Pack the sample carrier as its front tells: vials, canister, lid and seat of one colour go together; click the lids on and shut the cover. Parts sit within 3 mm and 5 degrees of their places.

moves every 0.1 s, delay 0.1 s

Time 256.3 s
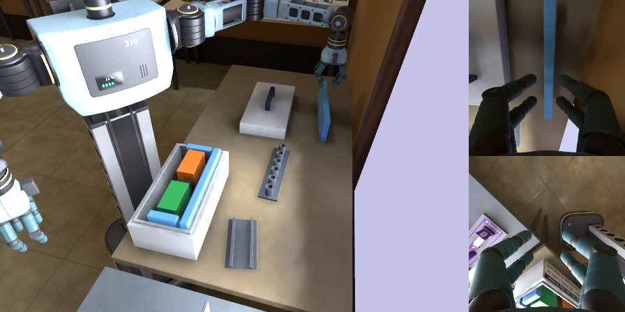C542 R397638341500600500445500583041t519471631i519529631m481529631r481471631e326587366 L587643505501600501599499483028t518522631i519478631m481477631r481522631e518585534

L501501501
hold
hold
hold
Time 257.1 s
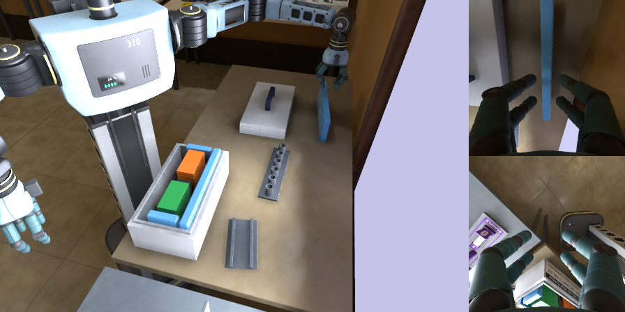C542 R399638340500600500445500583041t519471631i519529631m481529631r481471631e327587365 L589644505500600501599500483028t518522631i519478631m481477631r481522631e518585534

hold
hold
L499504501t500504500i500496500m500497500r500504500
L500510502
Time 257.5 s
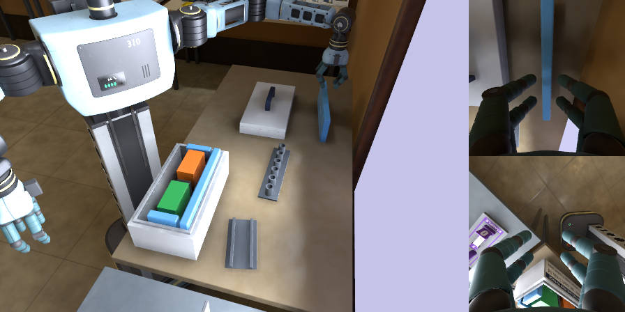C542 R399638340500600500445500583041t519471631i519529631m481529631r481471631e326587366 L588644505500600501599500483028t518522631i519478631m481477631r481522631e518585534

L500522503499500500500
L500531504
L499535503
L499534502
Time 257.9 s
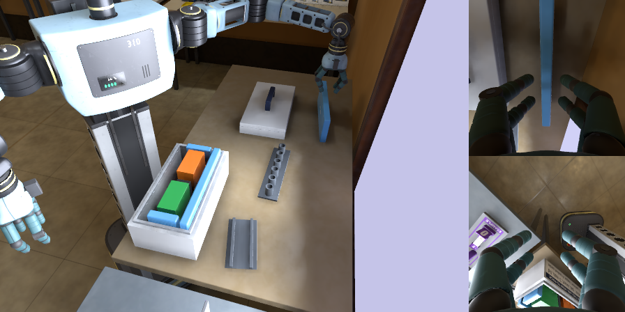C542 R399638340500600500445500583041t519471631i519529631m481529631r481471631e327587366 L589649505500600501599500483035t518526631i519474631m481475631r481525631e518586534

L499528501
L499521501
L499512501
hold
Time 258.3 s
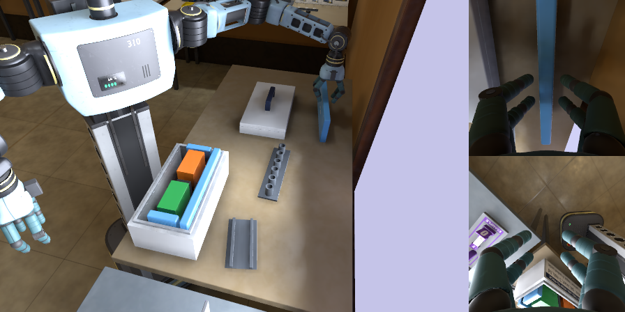C542 R399638340500600500445500583041t519471631i519529631m481529631r481471631e326587366 L589659506500600500599500483036t518526631i519474631m481474631r481526631e519586532

hold
hold
hold
Lt500488500i500512500m500511500r500489500
hold
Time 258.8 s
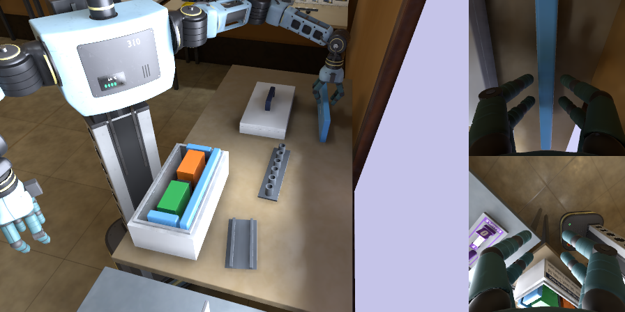C542 R399638340500600500445500583041t519471631i519529631m481529631r481471631e326587366 L589661506500600500599500483035t518526631i519474631m481475631r481526631e520586532

Lt500488500i500512500m500511500r500489500
Lt500497499i500505498m500504499r500496499
Lt500487494i500521490m500520491r500481492
Lt500477487i500536478m500535479r500467480
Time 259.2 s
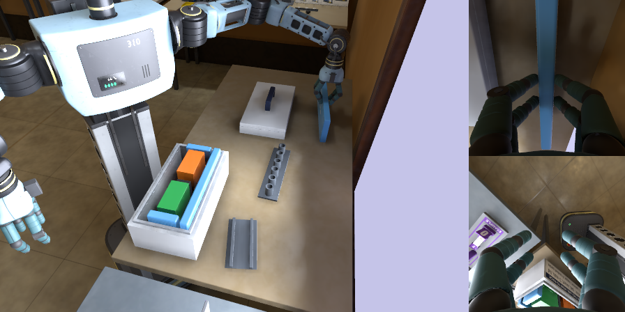C542 R399638340500600500445500583041t519471631i519529631m481529631r481471631e327587366 L589661506500600500599500483018t518517632i519482632m481482631r481517631e520586532

Lt500472483i500541471m500540472r500461473
hold
L498494500
L498486500t500474485
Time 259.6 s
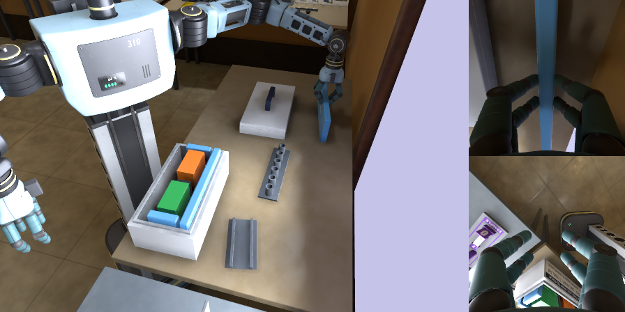C542 R399638340500600500445500583041t519471631i519529631m481529631r481471631e327587366 L589661506500600500599500483015t518515630i519484631m481484630r481515630e520586532

L497471498
L494453495
L489441489e491498509
L481434483e491500509
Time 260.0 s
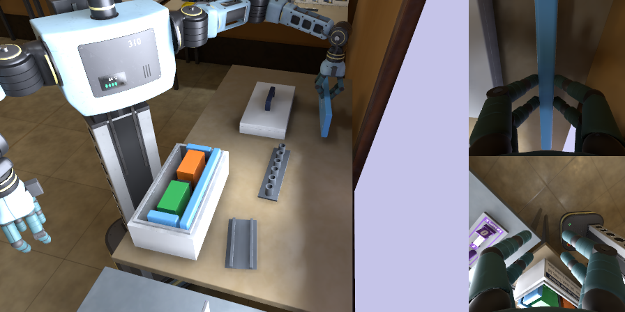C542 R399638341500600500445500583041t519471631i519529631m481529631r481471631e326587366 L588652505500600500599500483015t519515630i519484630m481484630r481515630e518585534

L474436474500501500500
L466443466
L460453459
L455463454
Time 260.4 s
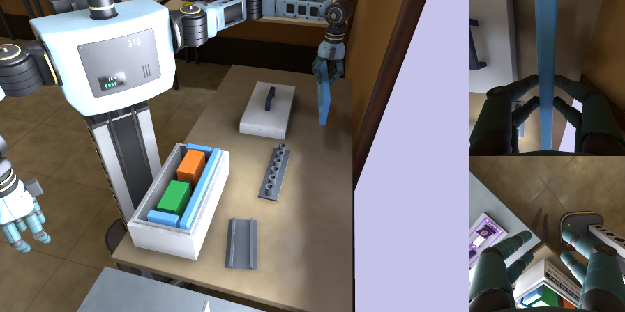C542 R399638341500600500445500583041t519471631i519529631m481529631r481471631e326586366 L580633496501600500598499482015t519515630i519484630m481484630r481515630e515585536

L452471451500501501500
L450478449
L448485447499502501500
L447490447
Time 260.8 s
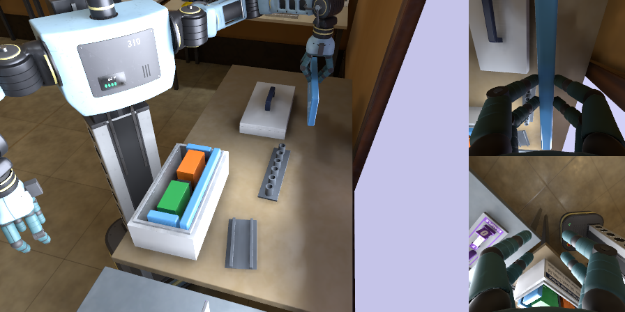C542 R399638340500600500445500583041t519471631i519529631m481529631r481471631e327586366 L566625481501600500598499482015t518515630i519484630m481484630r481515630e515584537

L447494446
L447496446500501501500
L446497447
L446498447500501501500
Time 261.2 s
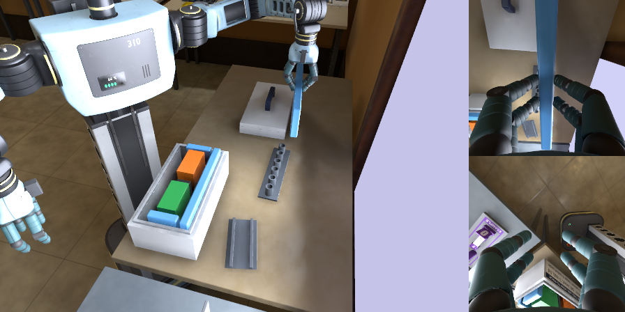C542 R399638340500600500445500583041t519471631i519529631m481529631r481471631e327586366 L550623464501600500598499481015t518515630i519484630m481484630r481515630e519584533

L445498448
L444498449499501501500
L443498450
Re500501500 L442498452499501501500e526500449
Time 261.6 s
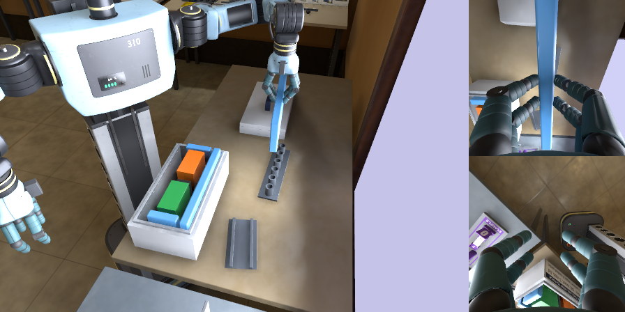C542 R399638340500600500445500583041t519471631i519529631m481529631r481471631e326586366 L533623447501600501598499480015t518515630i519484630m481484630r481515630e527584523

L441498453e524497443
L440498454500502500500
L439498456
L437498458
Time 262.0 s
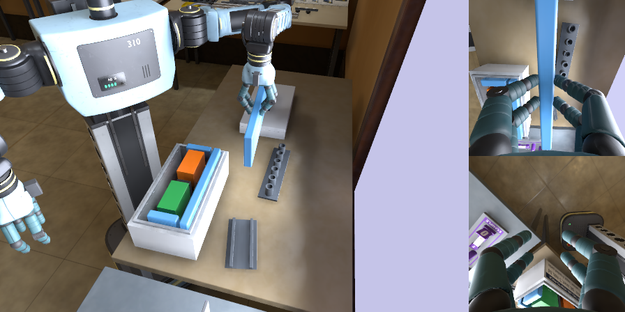C542 R399638340500600500445500583041t519471631i519529631m481529631r481471631e326587366 L515623432501600501598499479015t519515630i519484630m481484630r481515630e535584506

L436498460499501501500
L434498462499501501500
L433498465
L432499467499501501500
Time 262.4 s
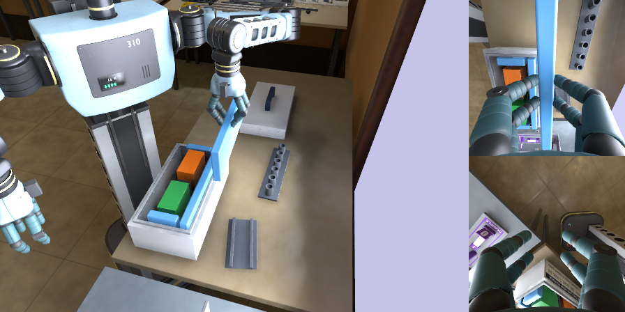C542 R399638340500600500445500583041t519471631i519529631m481529631r481471631e326587366 L496623418501600500597499478015t518515630i519484630m481484630r481515630e538583483

L431499470e480493427
L430500471499502501500e473490429
L430501472
L431503473
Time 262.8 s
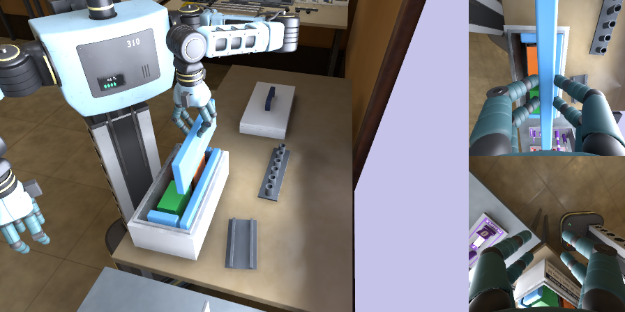C542 R398638340500600500445500583041t519471631i519529631m481529631r481471631e326586366 L474624408501600500597499476015t518515630i519484630m481484630r481515630e533581459

L439505477
L452508482
L469508489
hold
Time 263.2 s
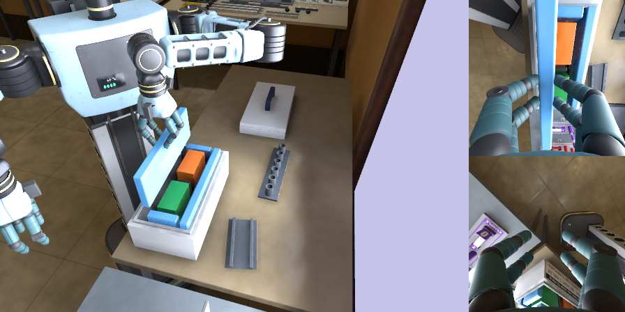C542 R398639340500600500445500583041t519471631i519529631m481529631r481471631e326587366 L456626400501600500597499476015t518515630i519484630m481484630r481515630e522579441

L493501499
hold
L499499502500500500500
hold
hold
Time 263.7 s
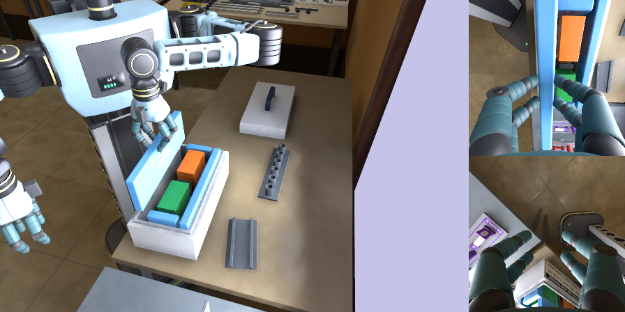C542 R398638340500600500445500583041t519471631i519529631m481529631r481471631e326587366 L453627399500600500597500476015t519515630i519484630m481484630r481515630e519580438

hold
hold
L501498502
hold
Lt500475486m500540472
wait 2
L501502502501500501500
L501508502502500501500
L501513502504500500500
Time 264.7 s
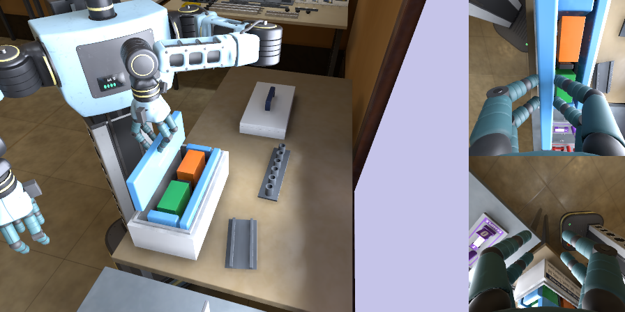C542 R398639340500600500445500583041t519471631i519529631m481529631r481471631e326587366 L453628400500600500597500476015t518515630i519484630m481484630r481515630e519580438

L501515501504501500500
L500515500
L500513500
L499509499
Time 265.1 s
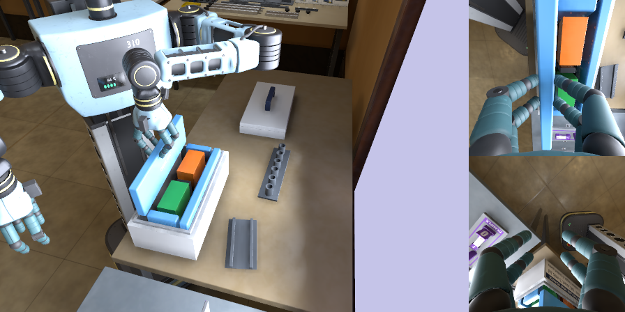C542 R398639340500600500445500583041t519471631i519529631m481529631r481471631e326587366 L454633399500600504597501475015t518515630i519484630m481484630r481515630e519583437

L499507499498500500500
L500507501497500500500
L500510503496500501500
L500515505
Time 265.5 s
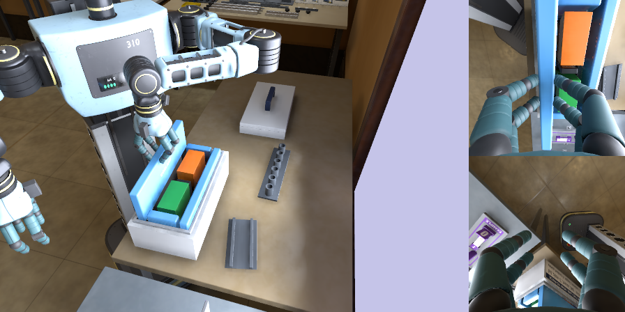C542 R398639340500600500445500583041t519471631i519529631m481529631r481471631e326587366 L453636399500600503597501475015t518515630i519484630m481484630r481515630e519584437

L499521506497499501500
L499525505
L499526504
L499523503
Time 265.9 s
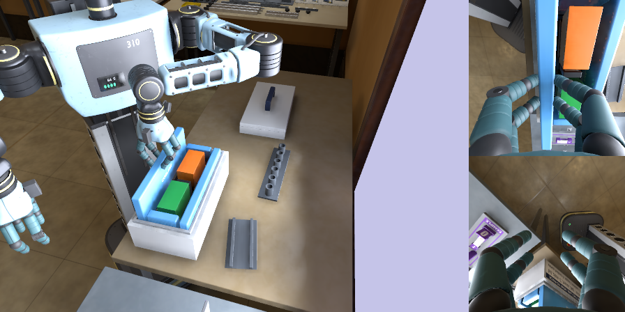C542 R398638340500600500445500583041t519471631i519529631m481529631r481471631e326587366 L453643400499600500597501475015t518515630i519484630m481484630r481515630e520587439

L499520502
L501518502
L501517501
L501512502
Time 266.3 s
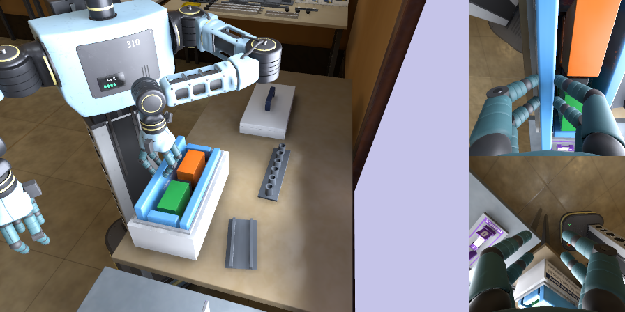C542 R398639340500600500445500583041t519471631i519529631m481529631r481471631e326587366 L453651400499600500597501475015t518515630i519484630m481484630r481515630e520591439

hold
hold
hold
hold
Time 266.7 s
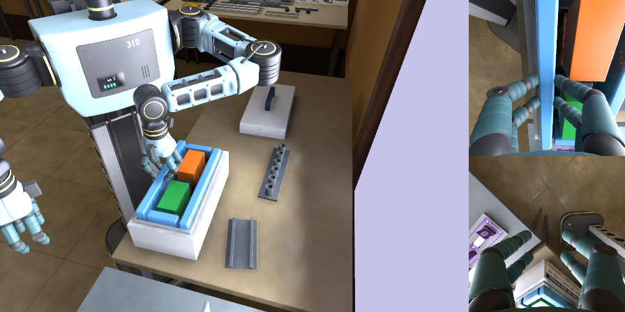C542 R398639340500600500445500583041t519471631i519529631m481529631r481471631e326587366 L453654400499600500597501476015t518515630i519484630m481484630r481515630e520593439

L500499502t500481491i500533481m500532481r500470482
Lt500493497i500512495m500512495r500489495
Lt500501500i500499500m500499500r500501500
Lt500503500i500497500m500497500r500503500
Lt500503500i500497500m500497500r500503500
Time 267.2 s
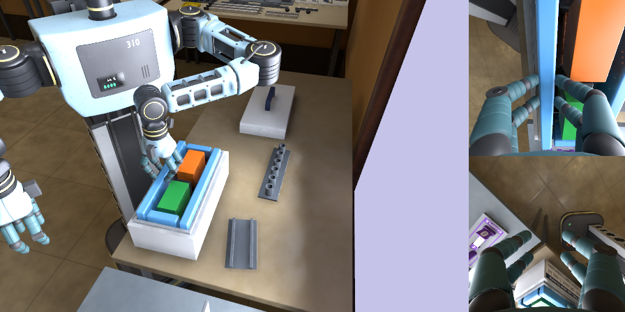C542 R398639340500600500445500583041t519471631i519529631m481529631r481471631e326587366 L453654400499600500597501476019t518517630i519482631m481482631r481517630e520593439

L501498501i500498500
hold
Lt500502500i500498500m500498500r500502500
hold
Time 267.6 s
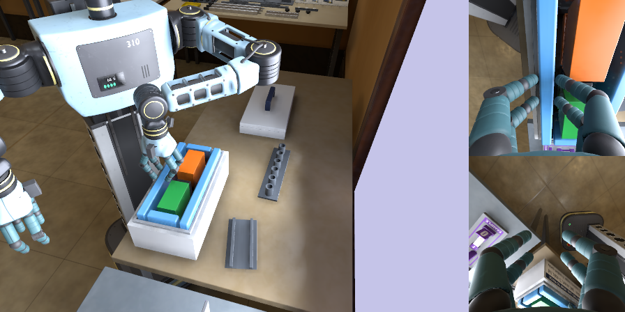C542 R398638340500600500445500583041t519471631i519529631m481529631r481471631e326587366 L453654400499600500597501476023t518519630i519480631m481480630r481519630e520593439

Lt500502501r500502501
L500498502t500502501i500499500m500499501r500502501
L500492502t500502501
L502483502
L509470504
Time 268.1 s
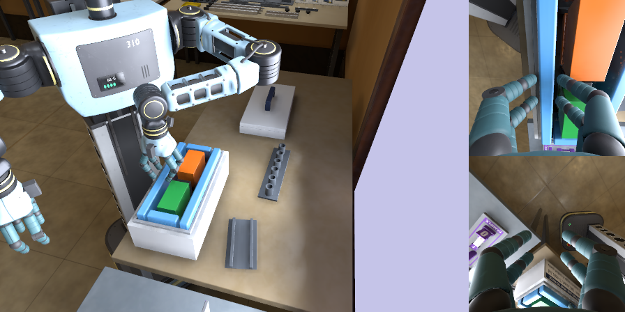C542 R398639340500600500445500583041t519471631i519529631m481529631r481471631e326587366 L453653400499600500597501476027t518522631i519478631m481478631r481522631e520592439

L519461507
L536464513i500499500
L551473518m500499500
L563484522
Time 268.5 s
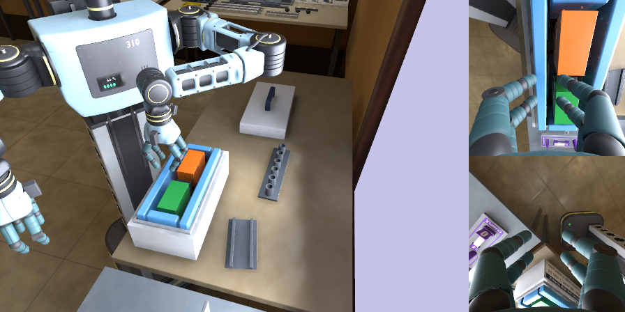C542 R398639340500600500445500583041t519471631i519529631m481529631r481471631e326587366 L458643401499600499597501476028t518522631i519478631m481478631r481522631e524588443

L569492523
L571497524
L571499525
L571500525
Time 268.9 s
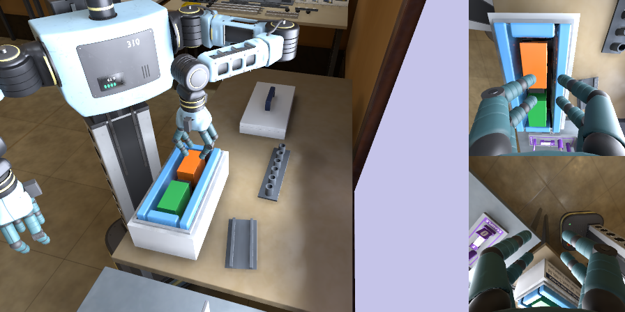C542 R399638340500600500445500583041t519471631i519529631m481529631r481471631e326587366 L479639408498600499597502475029t518522631i519477631m481477631r481522631e534586462

L571500527
L570500529
L568501533501501498500
L566501538
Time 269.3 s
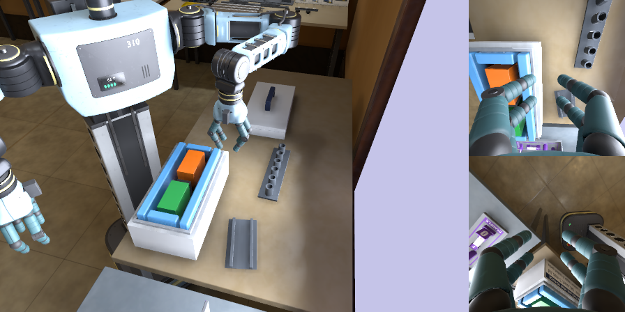C542 R398638340500600500445500583041t519471631i519529631m481529631r481471631e326587366 L501639415498600499597502475029t518522631i519477631m481477631r481522631e538587484

L563501542
L559500548
L554500553
L548500559
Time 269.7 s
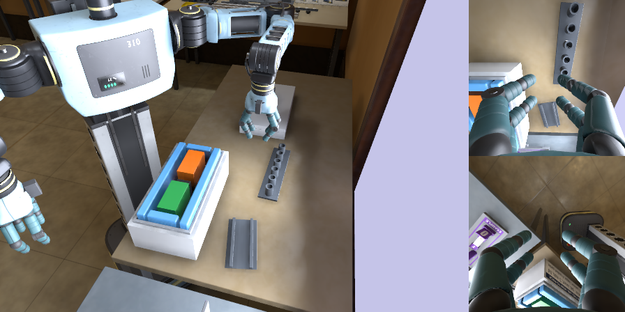C542 R399638340500600500445500583041t519471631i519529631m481529631r481471631e326587366 L522639428499600499597501475029t518522631i519477631m481477631r481522631e536587503

L541500563
L534500568
Re501500500 L527500571e459499557
L519500573
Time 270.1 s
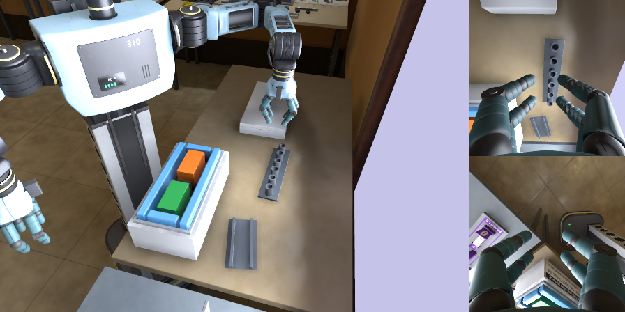C542 R399638340500600500445500583041t519471631i519529631m481529631r481471631e326587366 L536639446499600499597501475029t518522631i519477631m481477631r481522631e527586523

L512500574
L507501575
L505501576e441500541
L503501576e440502535
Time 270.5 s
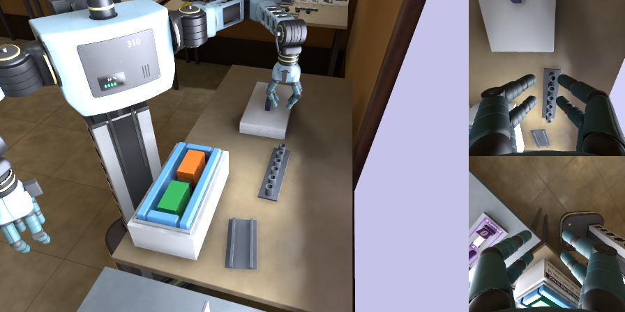C542 R399638340500600500445500583041t519471631i519529631m481529631r481471631e326587366 L542639469500600499597500475029t518522631i519477631m481477631r481522631e511586540

L503502576e440502529
L503504575e443502523
L502506573e447500517
L502509560e459500512
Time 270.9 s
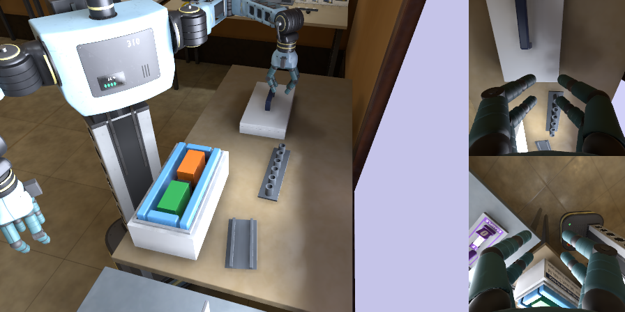C542 R399638340500600500445500583041t519471631i519529631m481529631r481471631e327587365 L543640493500600499597500475029t518522631i519477631m481477631r481522631e492586550

L501510545e472500507
L500508527
hold
L500502505
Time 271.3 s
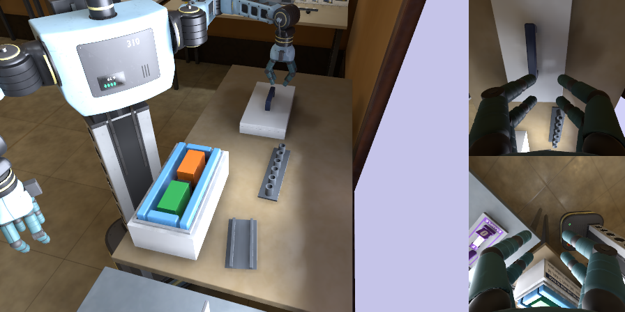C542 R398638341500600500445500583041t519471631i519529631m481529631r481471631e327587366 L544642509500600499597500475029t518522631i519477631m481477631r481522631e481587553

hold
hold
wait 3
L499500499
hold
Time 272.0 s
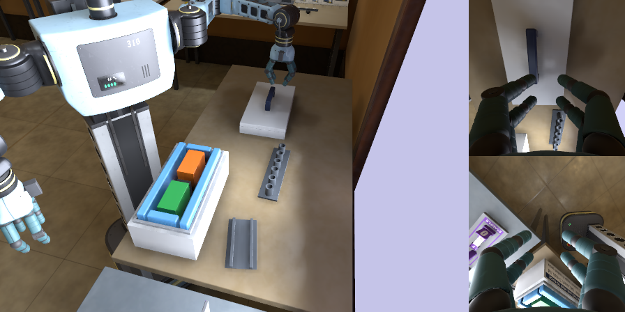C542 R399638340500600500445500583041t519471631i519529631m481529631r481471631e327587365 L544643510500600500597500475029t518522631i519477631m481477631r481522631e480586553

hold
hold
hold
B496500500
B485500500
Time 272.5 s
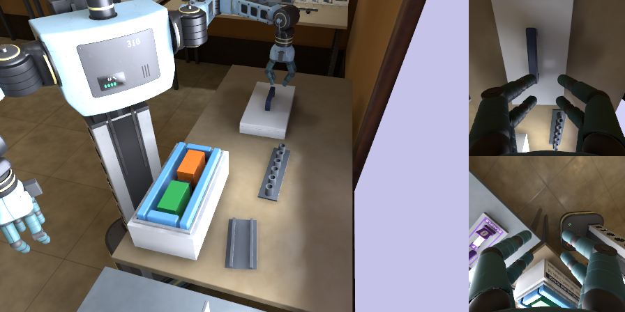C542 R399638340500600500445500583041t519471631i519529631m481529631r481471631e327587365 L544643510500600500597500475029t518522631i519477631m481477631r481522631e481586553

B475501500
B473501500
B483500500
hold
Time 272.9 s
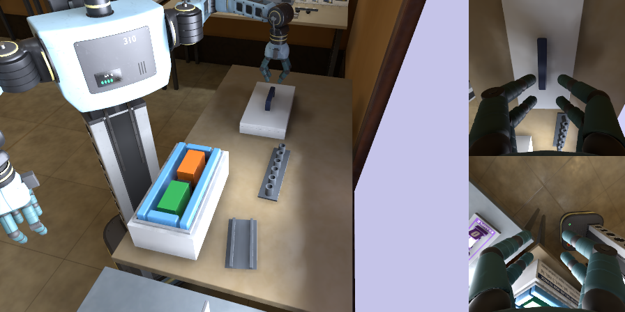C542 R393638348500600500445500583041t519471631i519529631m481529631r481471631e321587373 L538643517500600500597500475029t518522631i519477631m481477631r481522631e475586560

hold
hold
hold
hold
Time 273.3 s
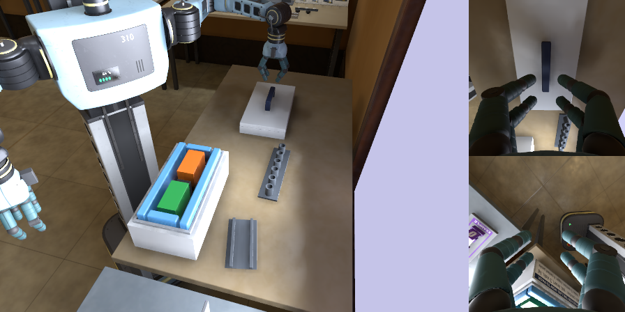C542 R393639348500600500445499583041t519471631i519529631m481529631r481471631e321587373 L538643517500600500597501475029t518522631i519477631m481477631r481522631e475586561

hold
L499499501
hold
hold
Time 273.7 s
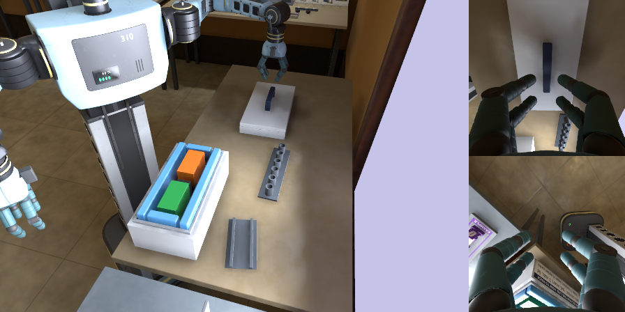C542 R392638349500600500445500583041t519471631i519529631m481529631r481471631e321587374 L537643518500600500597500475029t518522631i519477631m481477631r481522631e475586561

hold
hold
L499505502t500502500i500498500m500498500r500503500
L500513503t500504500i500497500m500497500r500504500
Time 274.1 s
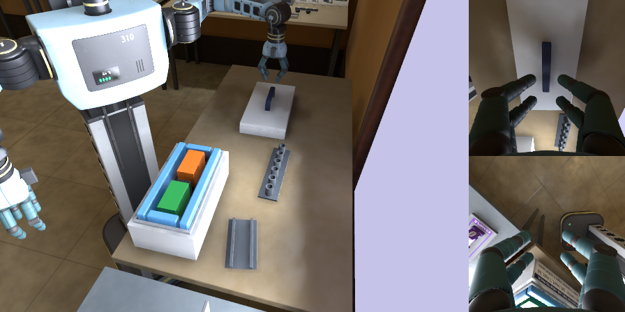C542 R393638348500600500445500583041t519471631i519529631m481529631r481471631e321587373 L538643518500600500597500475029t518522631i519477631m481477631r481522631e475586561

L500527504
Re500500501 L500538504e501505500
L500544503e502506500
L499543502e504507499
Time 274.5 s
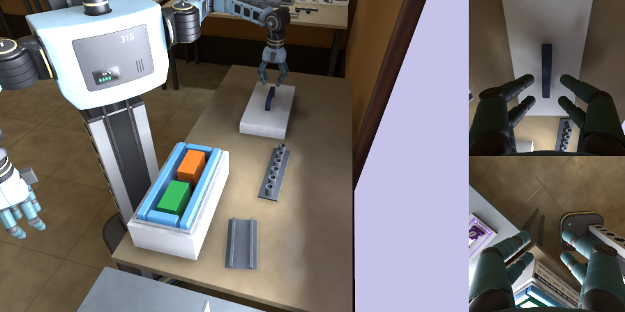C542 R393638348500600500445500583041t519471631i519529631m481529631r481471631e321587374 L538650519500600500597500475035t518526631i519475631m481474631r481526631e475587561

L499535501
L499526500
L499515500
hold
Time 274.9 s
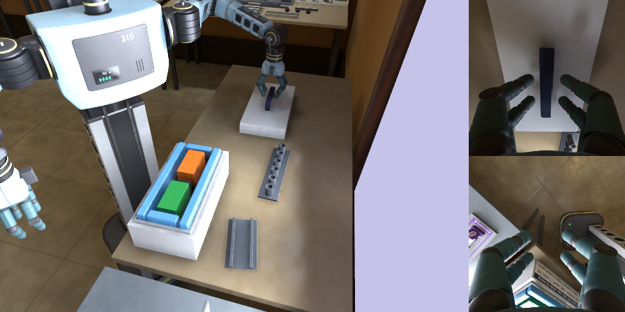C542 R393638348500600500445500583041t519471631i519529631m481529631r481471631e321586374 L538662519500600500597500475036t518526631i519474631m481474631r481526631e477589561

hold
hold
hold
Lt500488500i500511500m500513500r500488500
hold
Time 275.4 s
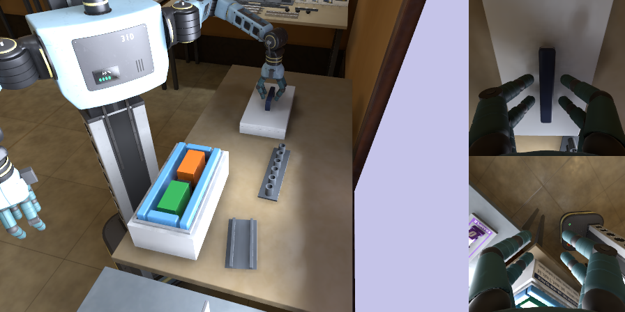C542 R393638348500600500445500583041t519471631i519529631m481529631r481471631e321586374 L538664519500600500597500475036t518526631i519474631m481474631r481526631e477589561

Lt500488500i500512500m500513500r500488500
Li500505500r500494500
L500500501t500493497i500509496m500512495r500490496
Lt500481490i500528485m500530483r500471484
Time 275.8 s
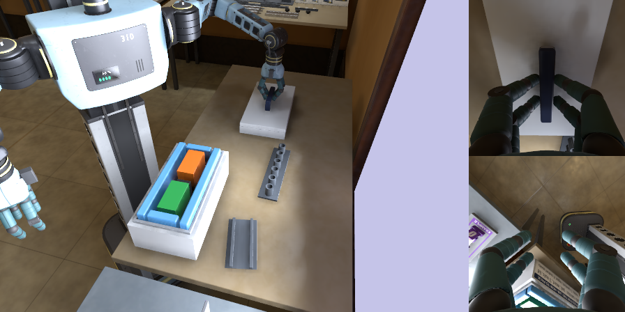C542 R393638348500600500445500583041t519471631i519529631m481529631r481471631e321586373 L538664519500600500597500475017t518516632i519483632m481484633r481516632e477589561

Lt500471482i500541471m500543468r500459470
Lm500543468r500459470
L499495500t500469481i500543467m500545464r500457466
L499487500t500469480i500544465m500546461r500456464
L499471499i500545464r500455463
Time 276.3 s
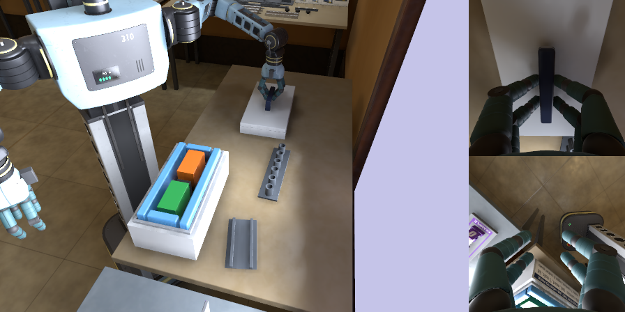C542 R393638348500600500445500583041t519471631i519529631m481529631r481471631e321586373 L538664519500600500597500474013t518514630i519485631m481485631r481514631e477589561

L499454496t500469480m500547460e493496502
L498441490e497497501
L497433482e504497500
L497434471e515496498
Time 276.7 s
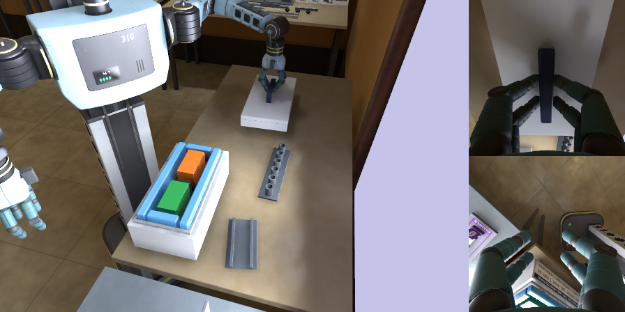C542 R393638349500600500445500583041t519471631i519529631m481529631r481471631e321587373 L538652518500600500597500475013t518514630i519485631m481485631r481514631e475587561

L496440459
L495451448
L494463439
L493475433e554498479
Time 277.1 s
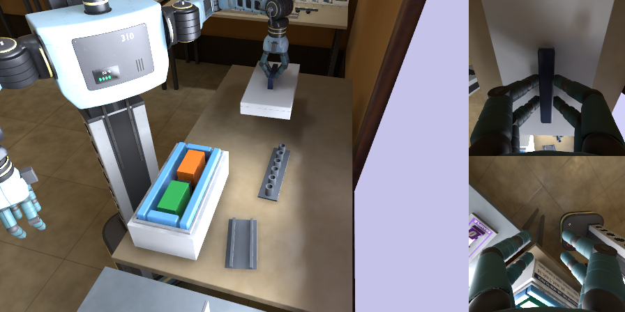C542 R393638349500600500445500583041t519471631i519529631m481529631r481471631e321586373 L537633507500600500597500475013t518514630i519485631m481485631r481514631e482586559

L493485428
L490491426
L487495426499500500500
L481497427
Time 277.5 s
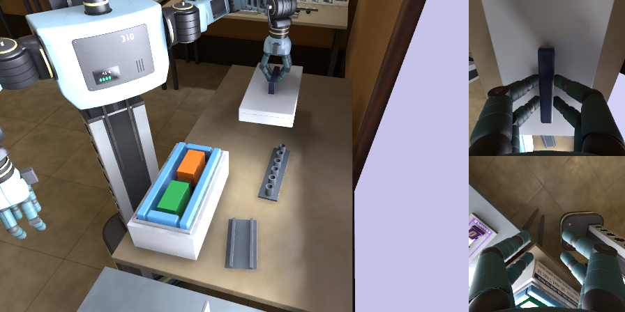C542 R393638348500600500445500583041t519471631i519529631m481529631r481471631e321587374 L535627485500600501597500475013t518514630i519485631m481485631r481514631e500584551

L476498429
L470499431
L466499433
L461499435
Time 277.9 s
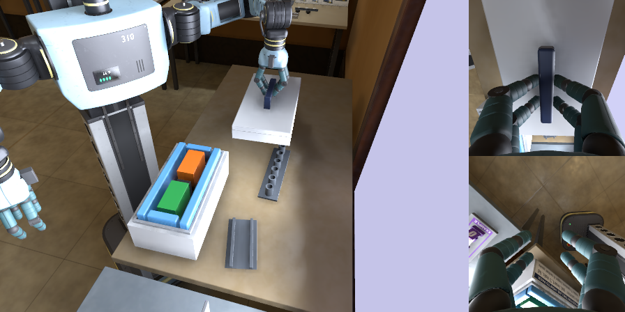C542 R393638348500600500445500583041t519471631i519529631m481529631r481471631e321586374 L529627462500600501597500475013t518514630i519485631m481485631r481514631e517584536

L457499437
Re500501500 L453498440e527502431
L450498443499500500500e521499429
L447498446
